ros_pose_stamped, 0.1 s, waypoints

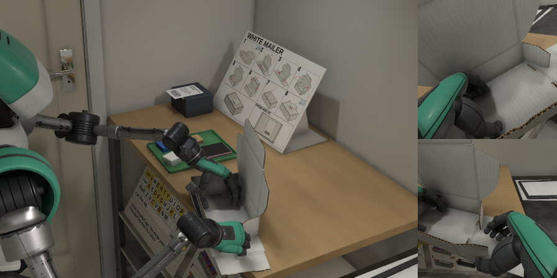R 543 -260 862, 9 61 -79, 99 -16 0, 49, tips 15 15 125, 21 78 125, 4 79 125, -13 79 121, -27 81 109. L 617 -79 839, -3 -28 -96, -95 29 -6, 63, tips 18 -10 124, 21 -87 125, 4 -88 125, -12 -90 121, -27 -89 109. Base. Camera -12 -1390 1834, 36 80 -48, 92 -40 2
right_pose: {position: {x: 0.5426, y: -0.2600, z: 0.8617}, orientation: {x: -0.720, y: -0.613, z: -0.245, w: 0.211}}
right_gripper: {position: 0.0488}
right_thumb: {thumb_x: 0.0151, thumb_y: 0.0146, thumb_z: 0.1245}
right_index: {index_x: 0.0210, index_y: 0.0783, index_z: 0.1252}
right_middle: {middle_x: 0.0039, middle_y: 0.0786, middle_z: 0.1250}
right_ring: {ring_x: -0.0128, ring_y: 0.0788, ring_z: 0.1214}
right_little: {little_x: -0.0274, little_y: 0.0808, little_z: 0.1090}
left_pose: {position: {x: 0.6174, y: -0.0794, z: 0.8388}, orientation: {x: 0.585, y: -0.799, z: 0.106, w: 0.096}}
left_gripper: {position: 0.0628}
left_thumb: {thumb_x: 0.0180, thumb_y: -0.0096, thumb_z: 0.1239}
left_index: {index_x: 0.0208, index_y: -0.0872, index_z: 0.1255}
left_middle: {middle_x: 0.0042, middle_y: -0.0875, middle_z: 0.1251}
left_ring: {ring_x: -0.0121, ring_y: -0.0902, ring_z: 0.1213}
left_little: {little_x: -0.0272, little_y: -0.0893, little_z: 0.1092}
base: {forward: 0.0000, left: 0.0000, turn_left: 0.000}

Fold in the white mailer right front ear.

right_pose: {position: {x: 0.5697, y: -0.2514, z: 0.8598}, orientation: {x: -0.720, y: -0.614, z: -0.244, w: 0.213}}
right_gripper: {position: 0.0485}
right_thumb: {thumb_x: 0.0152, thumb_y: 0.0155, thumb_z: 0.1243}
right_index: {index_x: 0.0210, index_y: 0.0786, index_z: 0.1252}
right_middle: {middle_x: 0.0039, middle_y: 0.0786, middle_z: 0.1247}
right_ring: {ring_x: -0.0128, ring_y: 0.0790, ring_z: 0.1215}
right_little: {little_x: -0.0274, little_y: 0.0809, little_z: 0.1090}
left_pose: {position: {x: 0.6169, y: -0.0796, z: 0.8278}, orientation: {x: 0.586, y: -0.798, z: 0.101, w: 0.098}}
left_gripper: {position: 0.0649}
left_thumb: {thumb_x: 0.0152, thumb_y: -0.0078, thumb_z: 0.1242}
left_index: {index_x: 0.0207, index_y: -0.0856, index_z: 0.1254}
left_middle: {middle_x: 0.0041, middle_y: -0.0875, middle_z: 0.1251}
left_ring: {ring_x: -0.0124, ring_y: -0.0887, ring_z: 0.1215}
left_little: {little_x: -0.0277, little_y: -0.0910, little_z: 0.1085}
base: {forward: 0.0001, left: -0.0003, turn_left: -0.001}
